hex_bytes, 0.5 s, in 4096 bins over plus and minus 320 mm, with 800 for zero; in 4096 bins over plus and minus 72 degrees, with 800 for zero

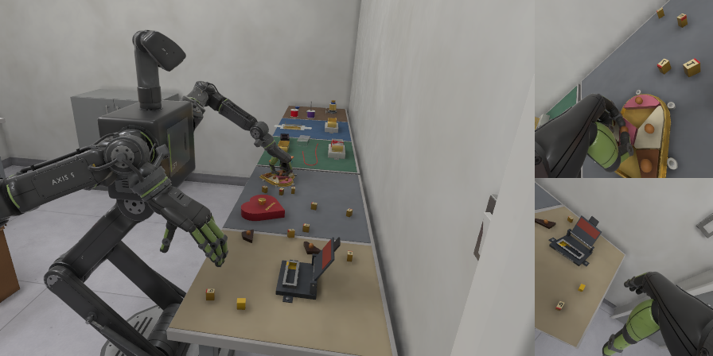R -135 408 606, 0 100 -1, 99 0 -16, 96, tips 15 -12 123, 21 106 124, 4 106 125, -13 107 122, -28 104 102. L 77 600 1476, 1 100 -1, -98 1 21, 3, tips 18 -34 106, 19 -57 108, 7 -45 63, -10 -43 56, -22 -42 51. Base. Camera 611, 1 38 92, 100 -3 0

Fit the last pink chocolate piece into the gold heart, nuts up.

8008008008008008000008008008008008008008008008008008008008008008008027FA7EE800800800F057FE8318147F87C9815800800800800800800800800800800800800
